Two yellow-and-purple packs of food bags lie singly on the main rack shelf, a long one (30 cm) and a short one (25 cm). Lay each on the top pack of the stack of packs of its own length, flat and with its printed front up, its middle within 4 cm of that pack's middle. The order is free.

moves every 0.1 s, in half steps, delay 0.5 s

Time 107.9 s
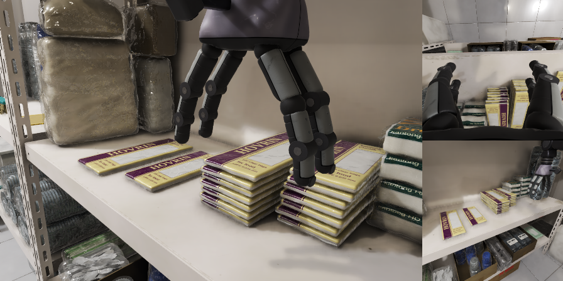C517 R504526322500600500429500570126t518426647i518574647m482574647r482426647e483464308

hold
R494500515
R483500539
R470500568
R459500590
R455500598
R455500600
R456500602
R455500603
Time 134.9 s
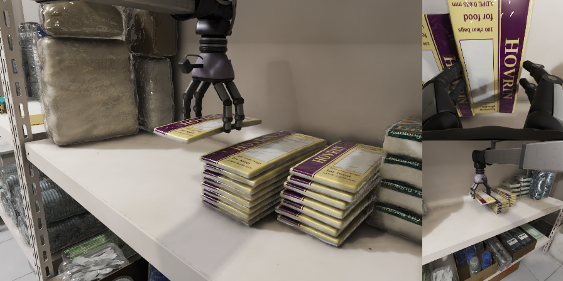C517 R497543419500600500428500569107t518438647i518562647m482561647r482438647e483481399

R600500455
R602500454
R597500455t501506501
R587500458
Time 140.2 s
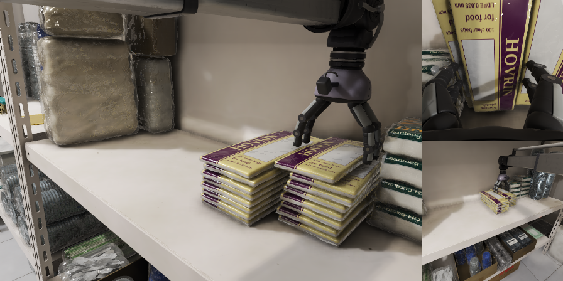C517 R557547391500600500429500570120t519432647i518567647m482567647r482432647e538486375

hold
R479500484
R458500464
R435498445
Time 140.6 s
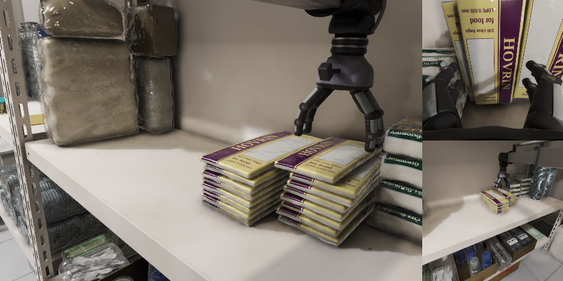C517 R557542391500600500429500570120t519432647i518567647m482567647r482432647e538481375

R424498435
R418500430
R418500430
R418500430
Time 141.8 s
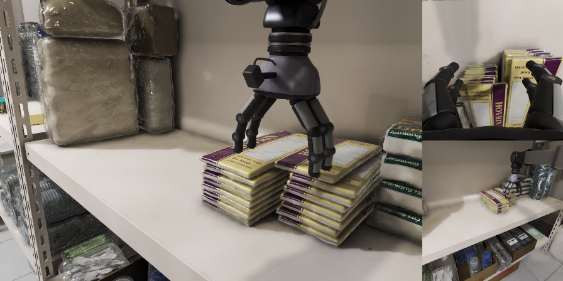C517 R523542363500600500429500570120t519432647i518567647m482567647r482432647e504481347

hold
hold
hold
hold
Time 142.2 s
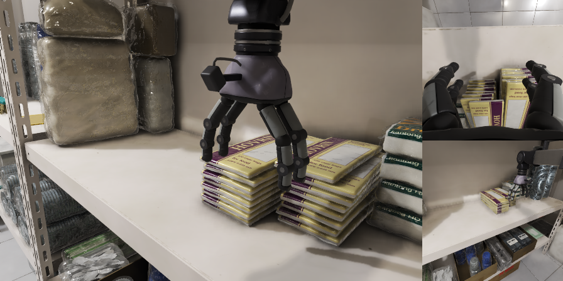C517 R510542352500600500429500570120t519432647i518567647m482567647r482432647e491481336

hold
hold
hold
hold
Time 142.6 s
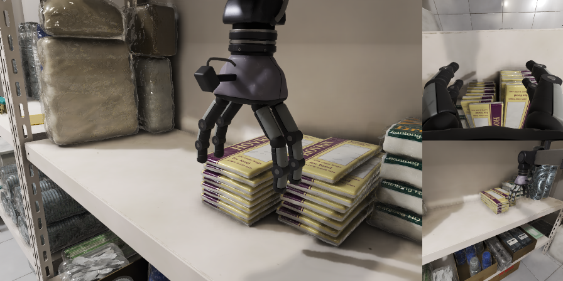C517 R509542351500600500429500570120t519432647i518567647m482567647r482432647e490481335

hold
hold
hold
hold
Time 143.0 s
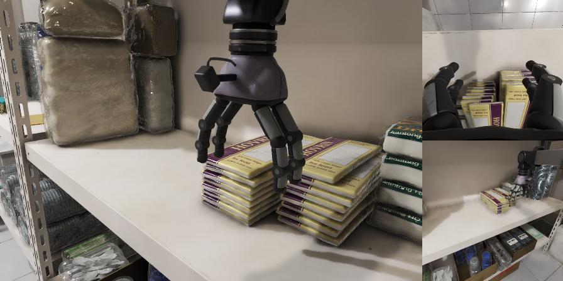C517 R509542351500600500429500570120t519432647i518567647m482567647r482432647e490481335

hold
hold
hold
hold
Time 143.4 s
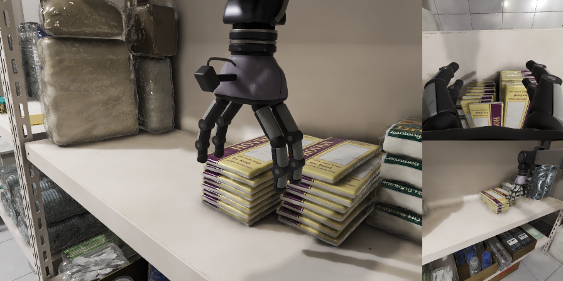C517 R509542351500600500429500570120t519432647i518567647m482567647r482432647e490481335

done
